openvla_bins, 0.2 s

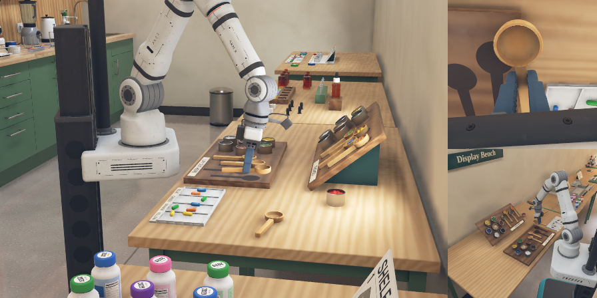R 64 51 1650, -16 95 27, -8 26 -96, 12. Base. Camera 541, -1 -97 -26

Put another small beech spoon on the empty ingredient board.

112 127 151 127 146 132 19 128 128 128
